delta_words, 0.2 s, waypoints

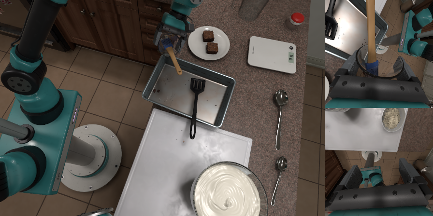R -63 478 -143, 0 100 0, -10 0 -100, 94. L 27 644 501, -34 73 -59, -92 -40 3, 85. Camera 812, 1 94 35, 100 -1 0

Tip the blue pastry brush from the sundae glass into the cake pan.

L left 1 up 1 tipaway 0 close 10
